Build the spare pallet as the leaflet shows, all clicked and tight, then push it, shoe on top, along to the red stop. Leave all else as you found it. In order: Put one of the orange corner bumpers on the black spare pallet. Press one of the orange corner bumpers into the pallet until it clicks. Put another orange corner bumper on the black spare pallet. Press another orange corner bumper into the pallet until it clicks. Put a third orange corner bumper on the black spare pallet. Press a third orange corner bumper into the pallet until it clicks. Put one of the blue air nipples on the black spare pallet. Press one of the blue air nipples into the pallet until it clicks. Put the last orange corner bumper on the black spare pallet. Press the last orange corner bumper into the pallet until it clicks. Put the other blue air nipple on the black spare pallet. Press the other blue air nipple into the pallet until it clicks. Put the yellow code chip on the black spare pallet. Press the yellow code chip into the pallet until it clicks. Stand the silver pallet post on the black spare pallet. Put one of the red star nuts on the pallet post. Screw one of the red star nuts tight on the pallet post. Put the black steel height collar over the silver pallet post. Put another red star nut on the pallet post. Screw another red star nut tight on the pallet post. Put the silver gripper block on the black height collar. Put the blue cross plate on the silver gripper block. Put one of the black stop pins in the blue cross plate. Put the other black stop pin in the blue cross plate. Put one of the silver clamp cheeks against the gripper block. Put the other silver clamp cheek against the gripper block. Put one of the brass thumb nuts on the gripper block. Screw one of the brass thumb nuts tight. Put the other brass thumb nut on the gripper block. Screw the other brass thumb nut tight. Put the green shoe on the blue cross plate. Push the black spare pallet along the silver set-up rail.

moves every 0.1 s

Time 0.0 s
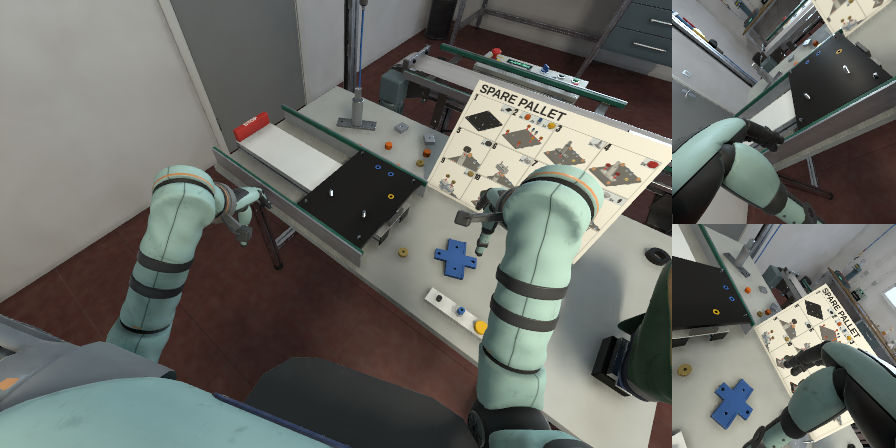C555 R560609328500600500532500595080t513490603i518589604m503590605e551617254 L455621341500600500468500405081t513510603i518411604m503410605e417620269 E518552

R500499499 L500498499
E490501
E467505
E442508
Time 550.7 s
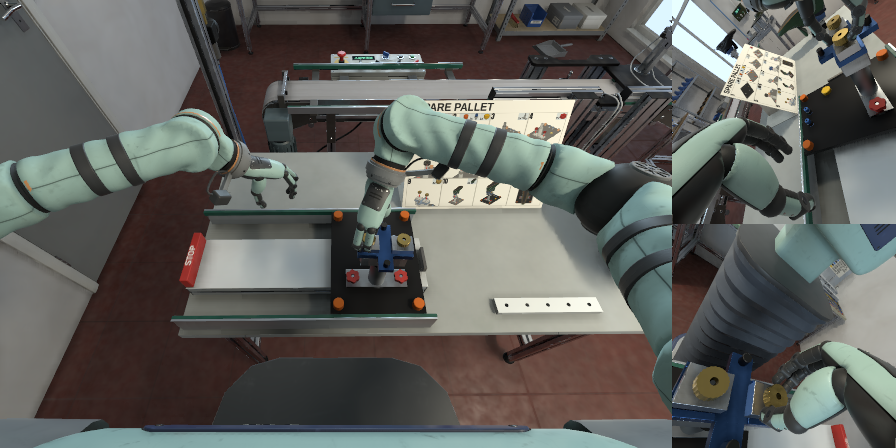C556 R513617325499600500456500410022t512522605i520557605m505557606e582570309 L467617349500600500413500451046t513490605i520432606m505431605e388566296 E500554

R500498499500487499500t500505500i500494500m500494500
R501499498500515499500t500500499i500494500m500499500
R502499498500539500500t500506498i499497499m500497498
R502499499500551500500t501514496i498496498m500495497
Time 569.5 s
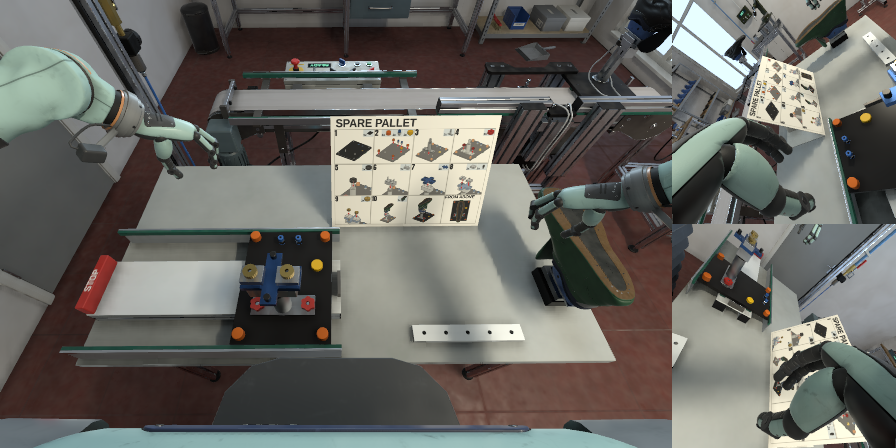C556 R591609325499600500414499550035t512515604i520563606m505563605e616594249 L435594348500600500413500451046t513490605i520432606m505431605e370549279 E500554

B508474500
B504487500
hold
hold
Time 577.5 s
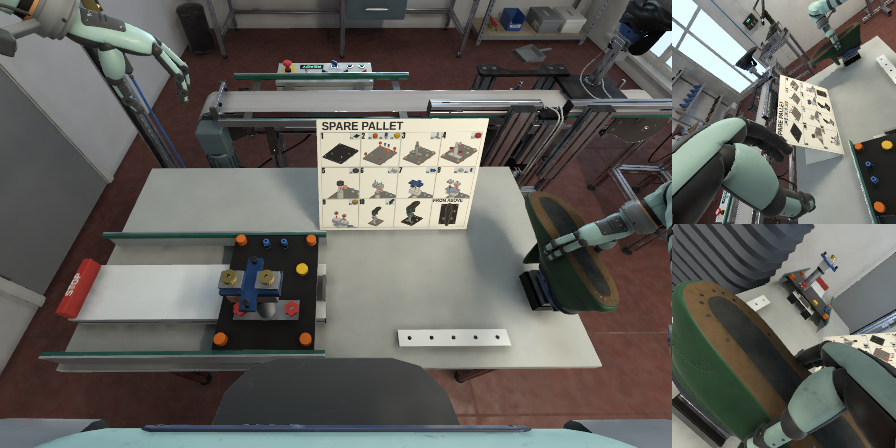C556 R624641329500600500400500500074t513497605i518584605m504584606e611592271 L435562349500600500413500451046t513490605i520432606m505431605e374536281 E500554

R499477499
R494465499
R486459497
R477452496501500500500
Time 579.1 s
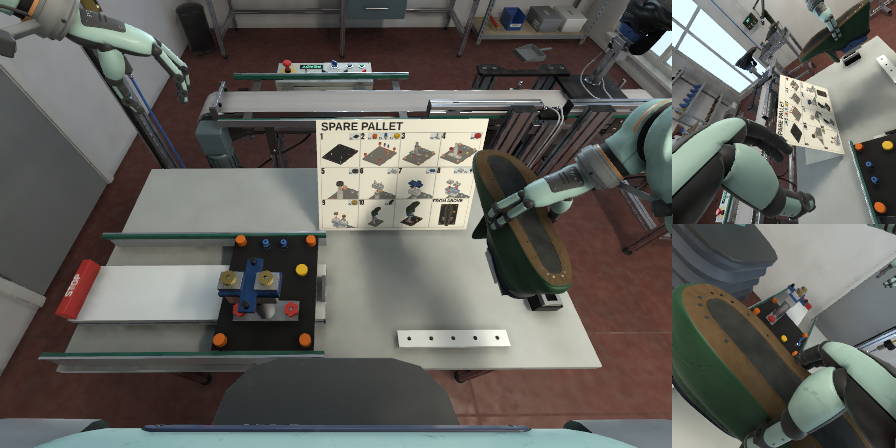C556 R574604324501600500400501500075t513497605i518586605m504584606e616589264 L435562348500600500413500451046t513490605i520432606m505431605e373536281 E500554

R458480493e495498516
R458480494e493498518
R458480494e491498520
R458481494e489498523
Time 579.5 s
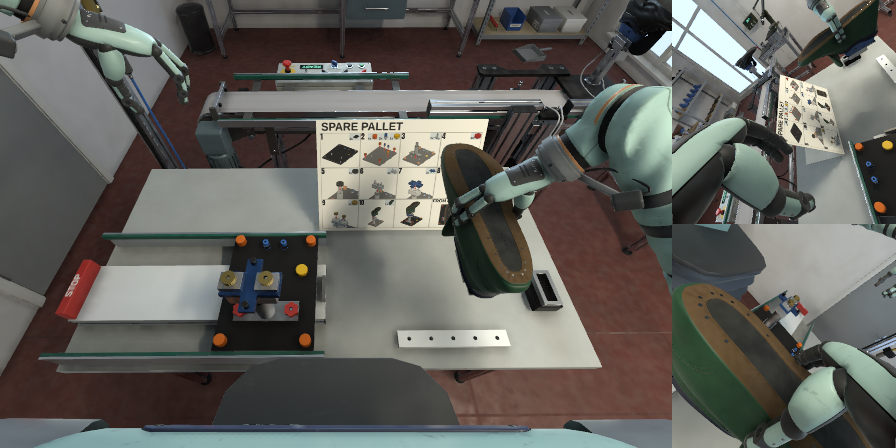C556 R556598322501600500400501500075t513497605i518586605m504584606e613589271 L435562348500600500413500451046t513490605i520432606m505431605e373536280 E500554

R458481493e488498524
R459481493500500501500e486497525
R459482494e484496525
R458483494e481495527
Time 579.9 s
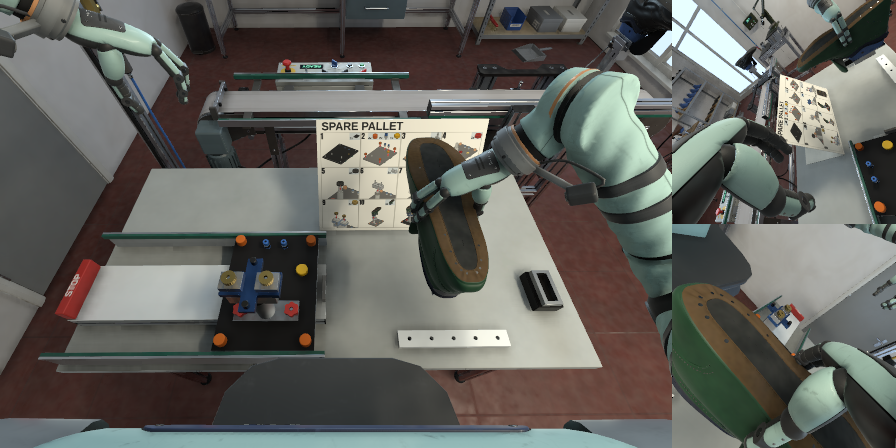C556 R540594320501600500400501500075t513497605i518586605m504584606e606588282 L435562348500600500413500451046t513490605i520432606m505431605e373536280 E500554

R458483493i498477503
R459483493
R459483493
R458484492e470497525
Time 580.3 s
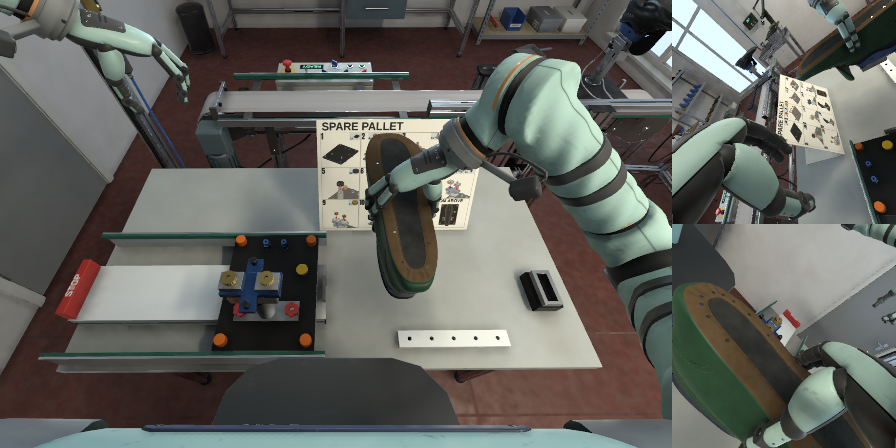C556 R520589319501600500400501500074t513497605i517585605m503584606e596585293 L435562348500600500413500451046t513490605i520432606m505431605e374536280 E500554

R458485492e467497524
R459485493
R459485493500501501500
R459486493
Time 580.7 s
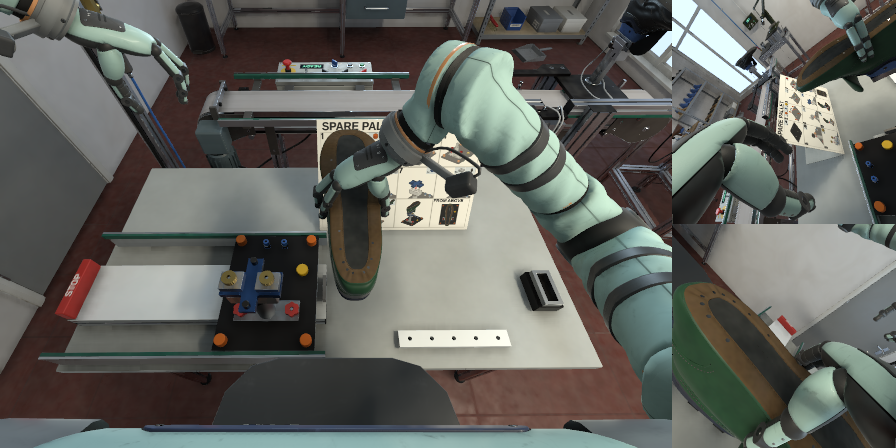C556 R502585316501600500400501501074t513497605i517585605m503584606e582582303 L435562348500600500413500451046t513490605i520432606m505431605e374536280 E500554

R459487493e463495515
R460488493e462496512
R460488493
R459489493t501540498
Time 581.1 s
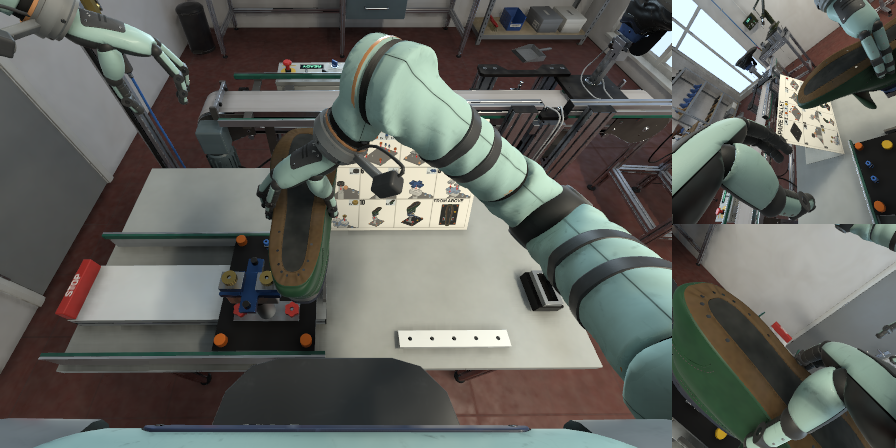C556 R486584315501600500400501501074t513497605i517585605m503584606e566580309 L435562348500600500413500451046t513490605i520432606m505431605e374536280 E500554

R459491493
R460493492e467490505
R462496492e474484506
R468502494e483483506
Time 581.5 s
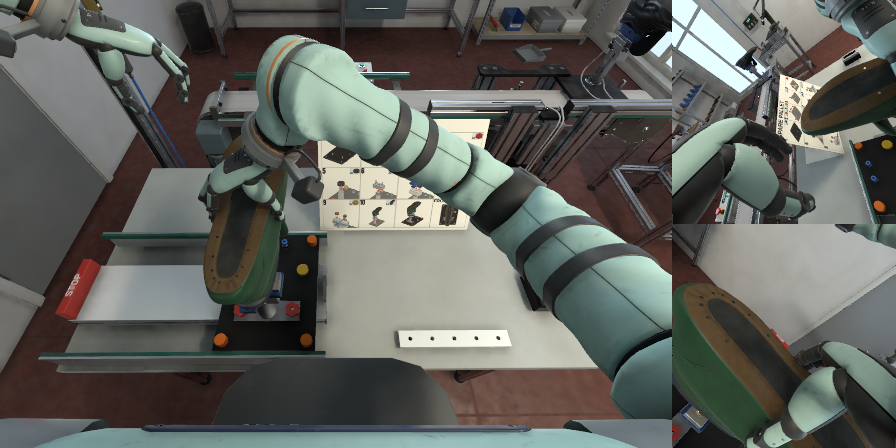C556 R467583313501600500400501501074t513497605i517585605m503584606e552574312 L435562348500600500413500451046t513490605i520432606m505431605e374536280 E500554

R477506495e490486504
R489502496e496492502
R498496498t502542498i500475503m500487500e499496501
Re500498501
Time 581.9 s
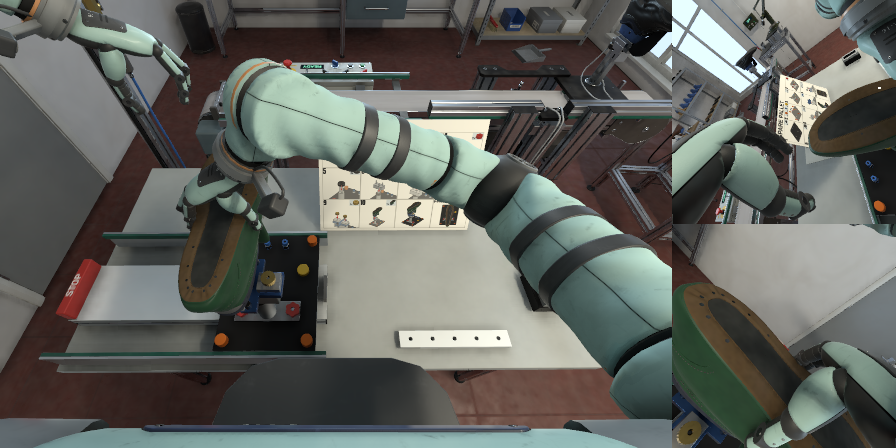C556 R459588312501600500400501501074t513497605i517585605m503584606e549571313 L436562348500600500413500451046t513490605i520432606m505431605e375536280 E500554

hold
R502493497
R504496497499500501500e505498501
R506500498e510500501
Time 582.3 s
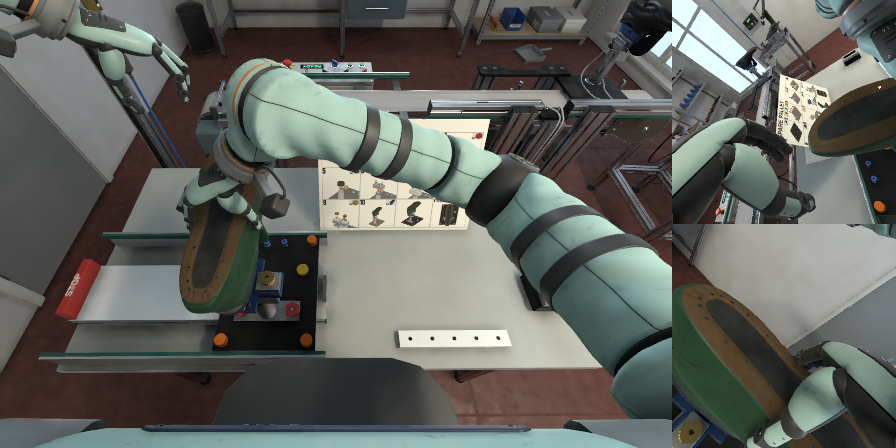C556 R459588312500600500400500501075t513497605i518586605m503584606e550571313 L435562348500600500413500451046t513490605i520432606m505431605e374536280 E500554

R506503498e509499501
R504503498500500501500e506498501
R502499499e503498501
Re500498501
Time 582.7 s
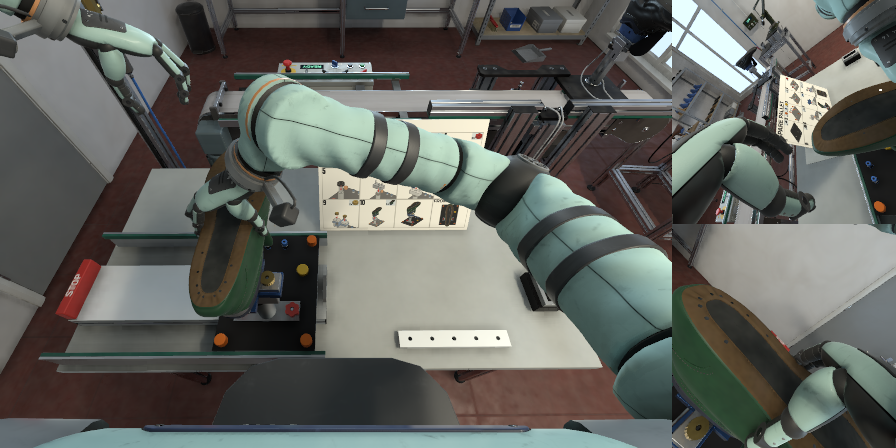C556 R460591312499600500400499501075t513497605i518586605m503584606e553572313 L435562348500600500413500451046t513490605i520432606m505431605e374536280 E500554

hold
hold
R501491498
R501486498
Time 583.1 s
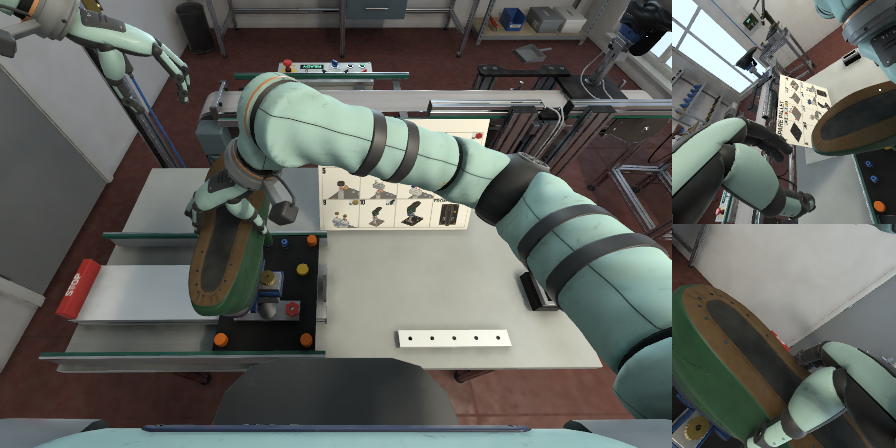C556 R460590312499600499400499501075t513497605i518586605m503584606e553571313 L435562348500600500413500451046t513490605i520432606m505431605e374536281 E500554

R501483498 L502498498
R502483498
R502487498t504541497i498474503m500486499
hold
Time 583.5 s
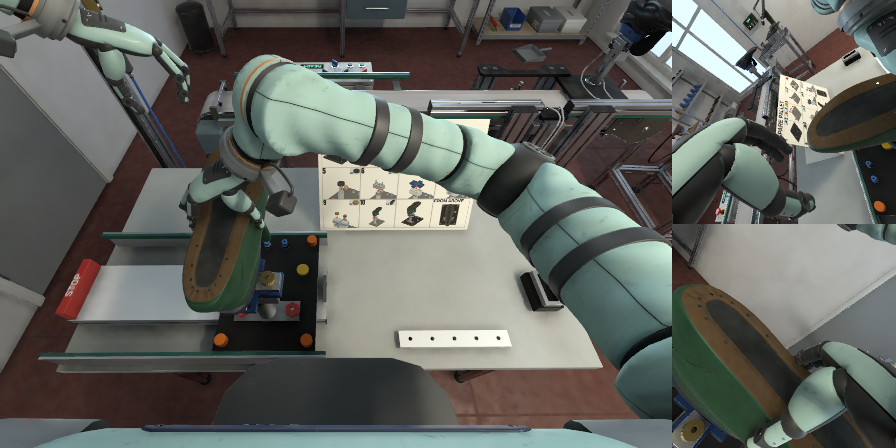C556 R460586312499600499400499501075t513498605i518586605m503584606e552568314 L436562348500600500413500451046t513490605i520432606m505431605e374536280 E500554

R501493498
hold
hold
hold
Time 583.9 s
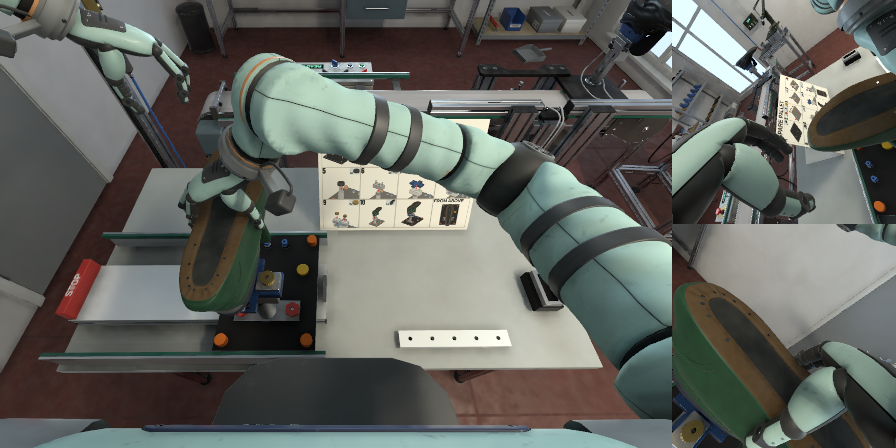C556 R460586312499600499400499501074t514498605i517586605m503584606e552568314 L436562348500600500413500451046t513490605i520432606m505431605e374536280 E500554

R503494498
R504494498t501541497
hold
hold
